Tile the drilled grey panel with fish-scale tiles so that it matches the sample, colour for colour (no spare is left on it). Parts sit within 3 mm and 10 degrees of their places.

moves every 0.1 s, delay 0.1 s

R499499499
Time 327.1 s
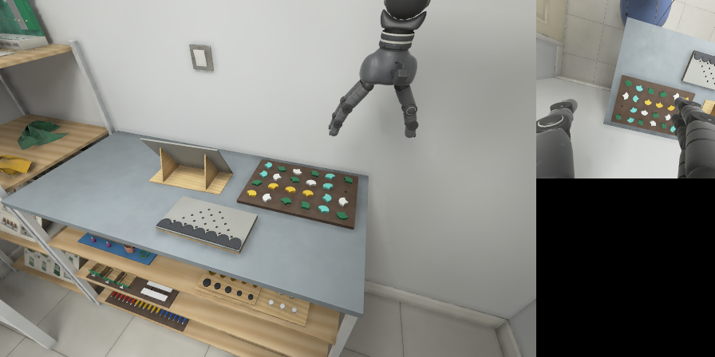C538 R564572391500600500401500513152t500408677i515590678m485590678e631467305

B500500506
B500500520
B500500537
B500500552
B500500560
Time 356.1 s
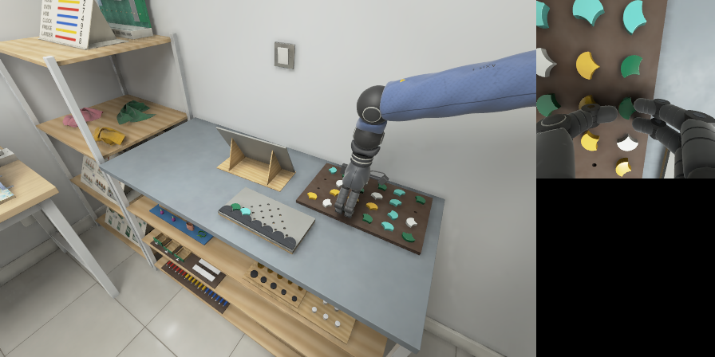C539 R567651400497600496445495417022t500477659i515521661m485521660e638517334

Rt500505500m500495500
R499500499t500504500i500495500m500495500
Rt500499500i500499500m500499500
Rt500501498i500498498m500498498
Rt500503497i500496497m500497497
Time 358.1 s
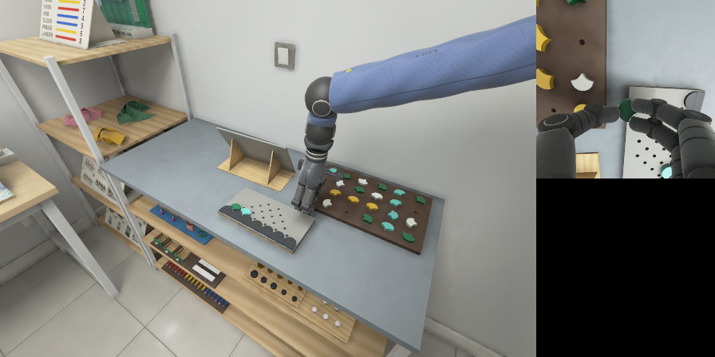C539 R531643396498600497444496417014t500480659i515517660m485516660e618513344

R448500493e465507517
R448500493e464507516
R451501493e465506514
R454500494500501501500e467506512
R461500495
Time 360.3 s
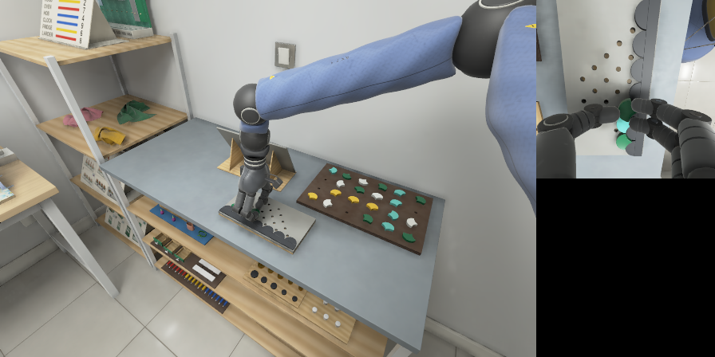C539 R491645391497600496444495417014t500480659i515517660m485516660e586517357

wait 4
R499500499
R500502499501498500500
R501504499502498500500
R501504499
R500504500
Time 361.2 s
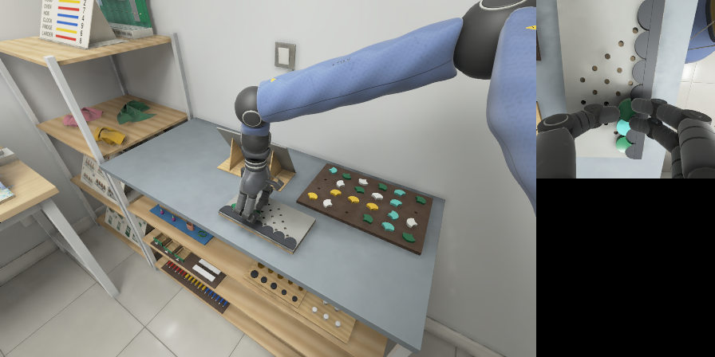C539 R492647391497600498445497416014t500480659i515517660m485516660e587518357

R499505500
R499505499
R499504499
R499503499
R499502499
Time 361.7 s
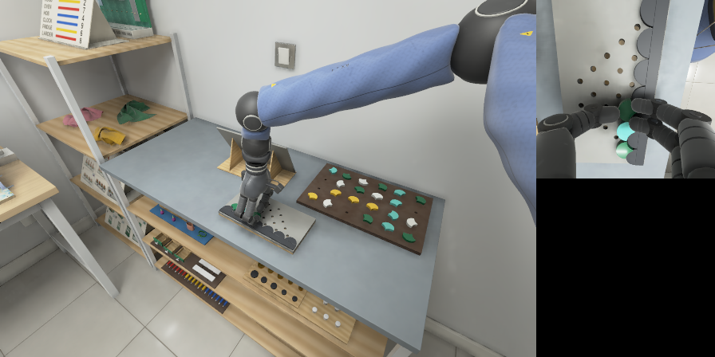C539 R492650391497600498445497416014t500480659i515517660m485516660e587520357

hold
hold
Rt500504498i500497499
R499498499t500502499i500499500m500498499
R499496500t500499500i500501500m500501500
R500493500500499500500t500498500i500502500m500502500
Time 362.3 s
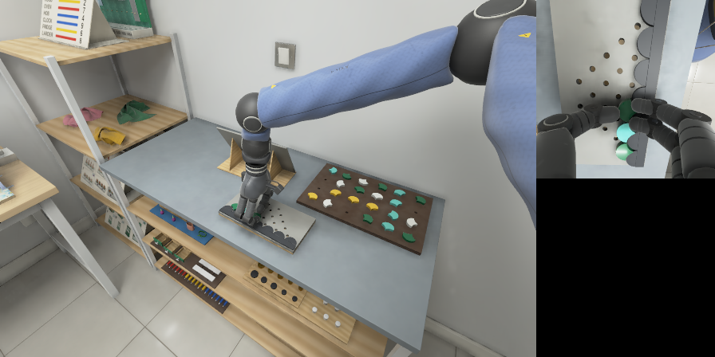C539 R492650391497600498445497416014t500480659i515517660m485516660e587520357

R506489501500494500500t500496500i500504500m500504500e505490496
R515485503500488500500t500497500m500504500e511484493
R528484508500478500500t500499500m500503500e516482491
R538487511500470500500e520482489
R545491513500465500500e520482488
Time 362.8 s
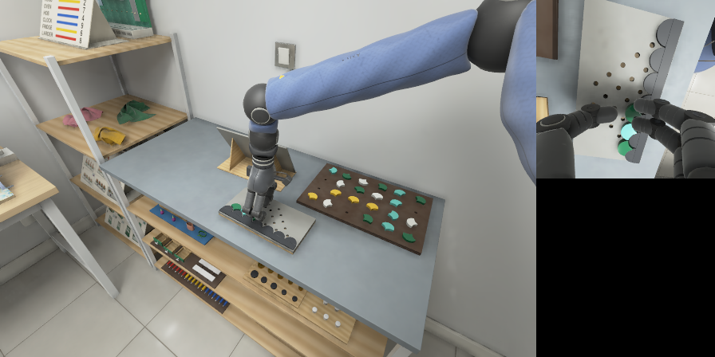C539 R499645393498600497462497408021t500477658i515521660m485520660e591514355

R548493513500463499500e519481487
R549495514500462499500e517482488
R549497514500461499500e516484488
R549499514500461499500e514486489
R549499513500462499500e515490490
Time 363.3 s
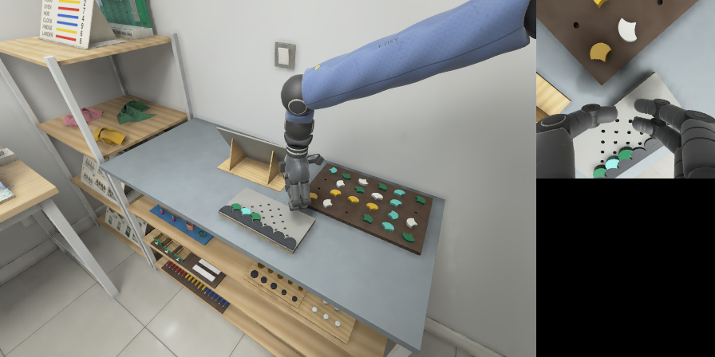C539 R524642401500600496529496404022t500477659i515521660m485521660e601503347

R544500512500465500500e523504493
R539501511501469500500e532520496
R531503507501476499500e529525498
R521503505501484499500e519521500
R510502503500491499500e509514501
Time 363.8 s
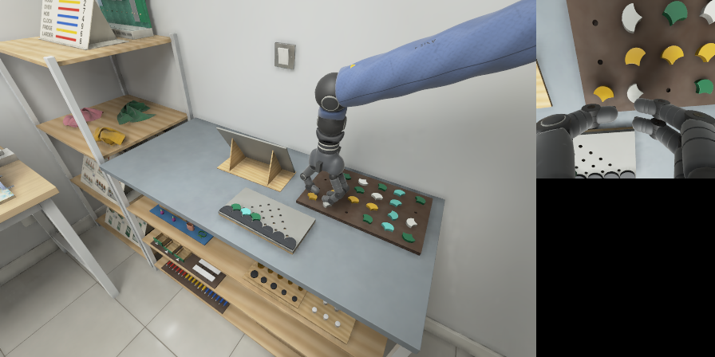C539 R547643407502600497578496438022t500477659i515521660m485521660e615506343

R503501500500496499500
hold
R499499499
hold
hold
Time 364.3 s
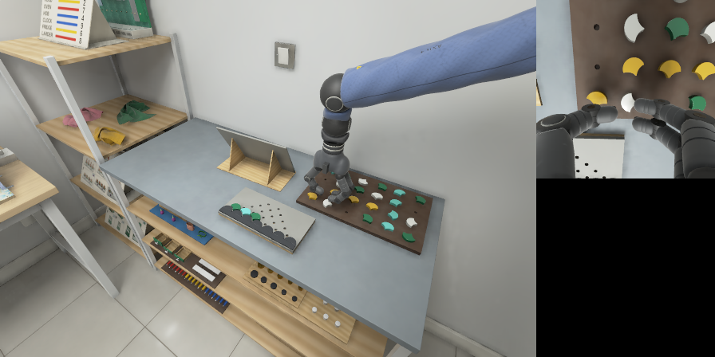C539 R550644408503600498583496445022t500477659i515521660m485521660e617509343

R500504499
R501510499
R501513498
R501512498
R500510498
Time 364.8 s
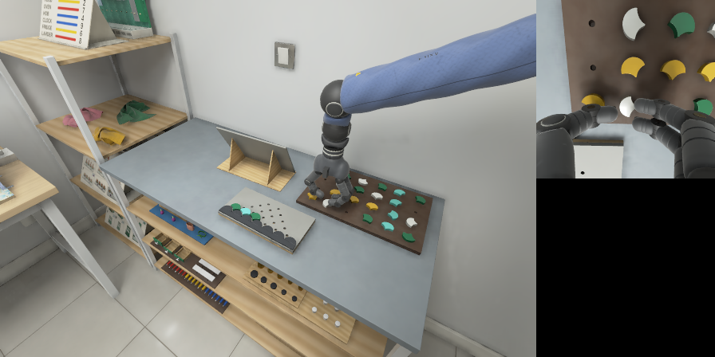C539 R550649408503600497583496444022t500477659i515521660m485521660e618511344

R499507499t500505500i500495500m500495500
R499503499t500506500
R499501500i500495500m500495500
Rt500499500i500499499m500495499
R499500499t500500499i500498498m500498498
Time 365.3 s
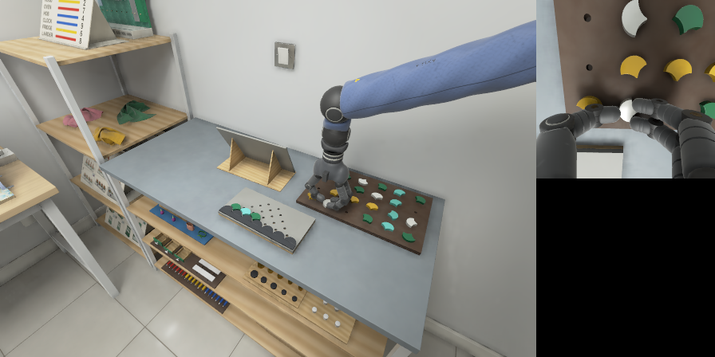C539 R551652408503600498583496444014t500481659i515518661m485518661e618514345

Rt500502498i500496498m500497498
Rt500504498i500496498m500497498
R499498499
R499495499t500505498
R499491499i500495498m500496498
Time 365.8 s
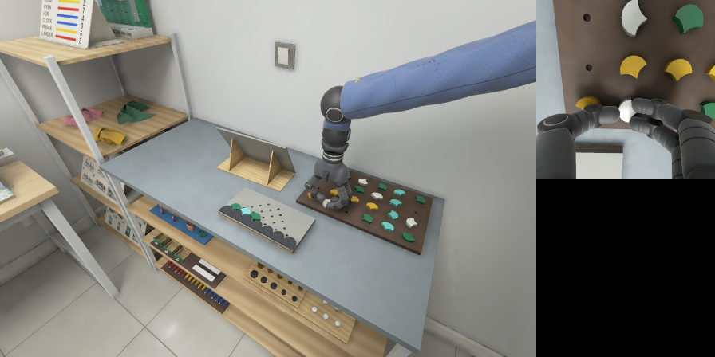C539 R551652408503600498583496444014t500480658i515518660m485517660e618514345

R499487499
R498486499
R493488497500505499500
R485489494500512499500
R473490489500522500500
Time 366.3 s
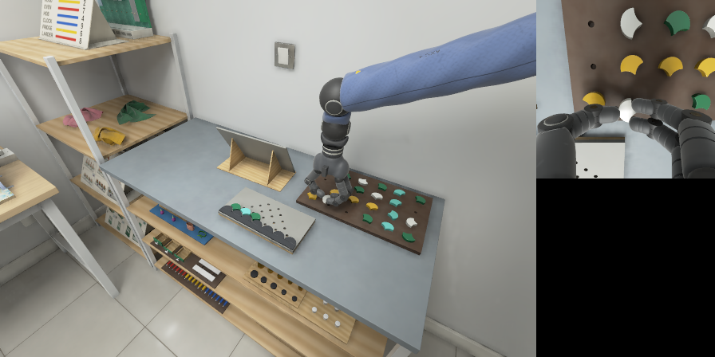C539 R550646407504600498581496442014t500480658i515518660m485516660e618511344

R464492484500530500500e489507508
R458495482500536500500e487510510
R455496481499538500500e487514511
R455498480499539500500e485517512
R455499480500539500500
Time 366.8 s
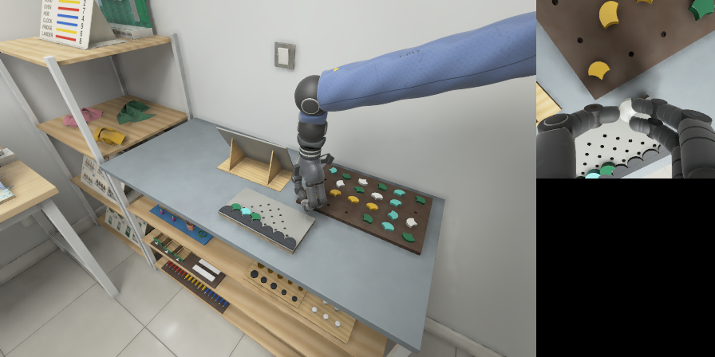C539 R529643399502600496532496405014t500480658i515518660m485516660e612514347

R455500480500539500500
R456500481499539500500
R460501482499536500500e483517511
R463502484500531500500e482514510
R472502488500524500500e487510507
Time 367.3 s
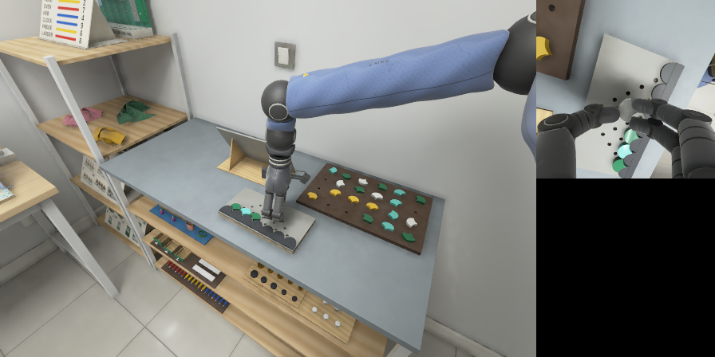C539 R507644389499600496464496407014t500480658i515518660m485516660e603523354

R480502491500517501500e488502504
R489501494500510501500e492494501
R494500497e494492500
R498500498500501500500e497496500
hold
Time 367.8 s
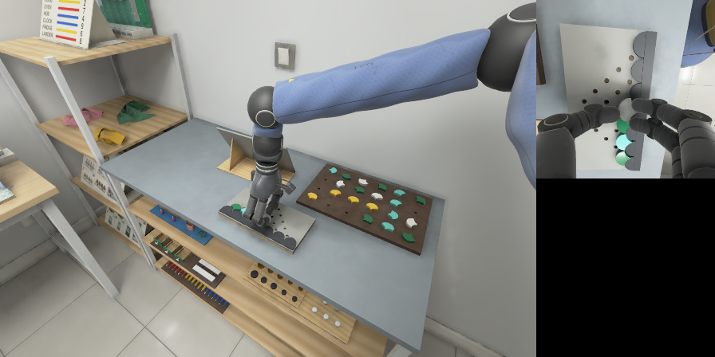C539 R499646386498600497444496417014t500480658i515518660m485516660e597522355

hold
R499498500
hold
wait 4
R500500499500499500500
R500502500500498499500
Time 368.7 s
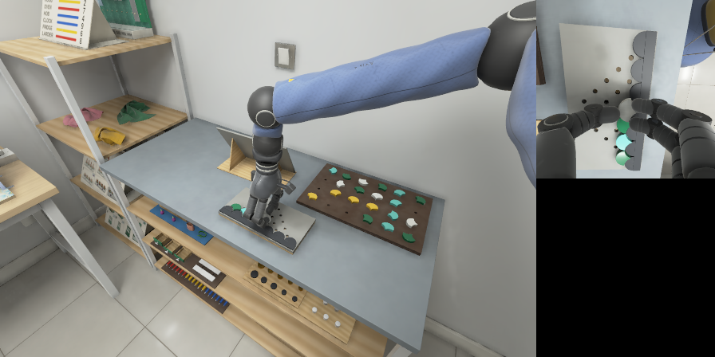C539 R499646386498600497444496417014t500480658i515518660m485516660e597522355

R501504500500497499500
R500505500
R500505499
R499504499
R499504499
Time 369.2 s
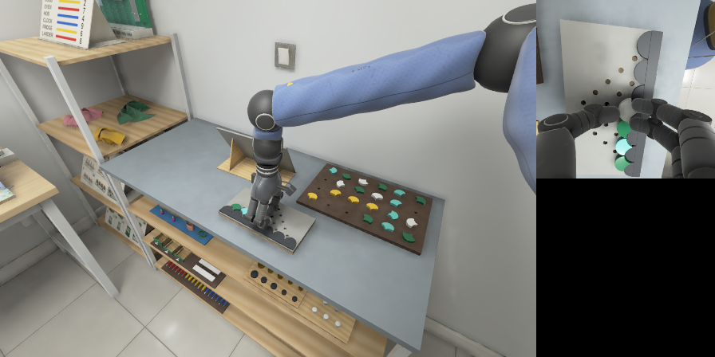C539 R500648386498600496446496416014t500480658i515518660m485516660e596523356

R499504499
R499504499
R499503499
R499502499
hold
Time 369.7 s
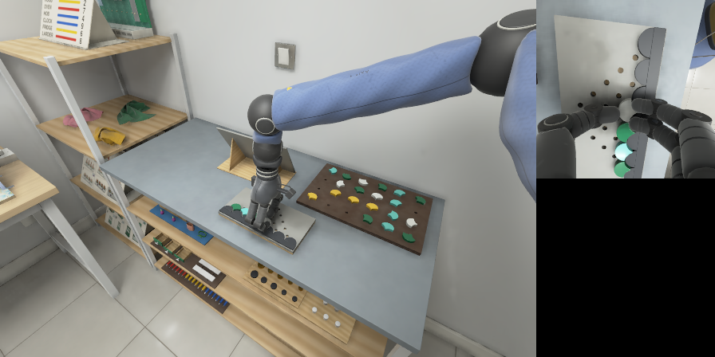C539 R500650386498600496446496416014t500480658i515518660m485516660e596525356

hold
R499499499t500504498i500497499m500497499
R499498499t500502499i500499499m500499499
R499496499t500499500i500501500m500501500
R501493499t500498500i500502500m500502500
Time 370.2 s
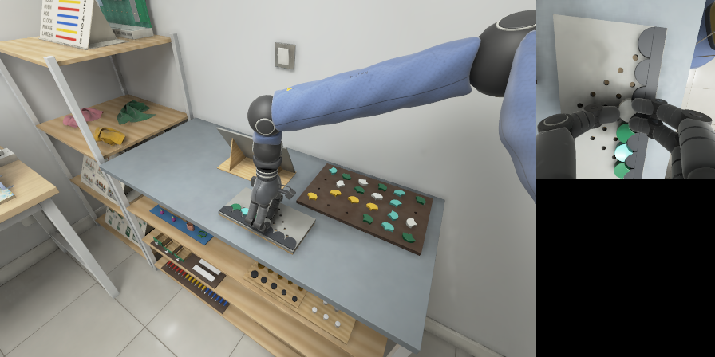C539 R500651386498600496446496416014t500480658i515518660m485517660e596525356

R507490499t500496500i500504500m500504500
R516488499500502500500t500497500i500503500m500504500
R530487498500503500500t500499500e527493489
R542488497500504500500e538491484
R550490497500504500500e543494481
